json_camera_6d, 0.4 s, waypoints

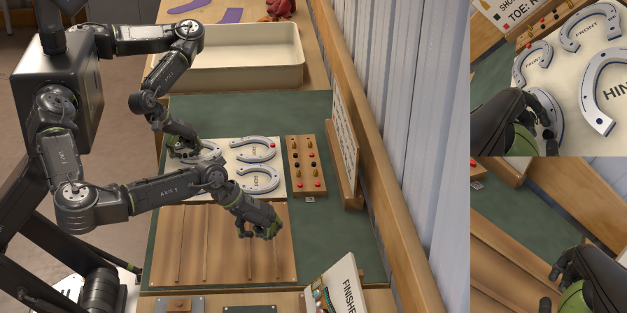R 57 196 1594, 4 85 53, 100 -5 -1, 13, tips 18 27 106, 18 67 108, 6 44 74, -10 40 66, -21 39 59. L -145 3 1971, 3 84 54, -96 17 -21, 10, tips 18 -29 107, 19 -62 109, 6 -45 63, -10 -43 56, -22 -42 51. Base. Camera 1076, -4 -84 -54
{"right": {"position": [0.057, 0.196, 1.594], "rotation": [-0.015, -0.532, 0.847, 0.999, -0.046, -0.011], "gripper": 0.013, "thumb": [0.018, 0.027, 0.106], "index": [0.018, 0.067, 0.108], "middle": [0.006, 0.044, 0.074], "ring": [-0.010, 0.040, 0.066], "little": [-0.021, 0.039, 0.059]}, "left": {"position": [-0.145, 0.003, 1.971], "rotation": [0.267, 0.518, -0.812, -0.963, 0.166, -0.211], "gripper": 0.010, "thumb": [0.018, -0.029, 0.107], "index": [0.019, -0.062, 0.109], "middle": [0.006, -0.045, 0.063], "ring": [-0.010, -0.043, 0.056], "little": [-0.022, -0.042, 0.051]}, "base": [0.000, 0.000, 0.000]}

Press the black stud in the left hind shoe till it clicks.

{"right": {"position": [0.057, 0.196, 1.594], "rotation": [-0.015, -0.532, 0.847, 0.999, -0.046, -0.011], "gripper": 0.013, "thumb": [0.018, 0.027, 0.106], "index": [0.018, 0.066, 0.108], "middle": [0.006, 0.043, 0.074], "ring": [-0.010, 0.040, 0.066], "little": [-0.021, 0.039, 0.060]}, "left": {"position": [-0.146, -0.006, 1.965], "rotation": [0.267, 0.518, -0.812, -0.963, 0.166, -0.211], "gripper": 0.008, "thumb": [0.017, -0.030, 0.106], "index": [0.018, -0.064, 0.108], "middle": [0.006, -0.043, 0.072], "ring": [-0.010, -0.041, 0.064], "little": [-0.021, -0.038, 0.057]}, "base": [0.000, 0.000, 0.000]}
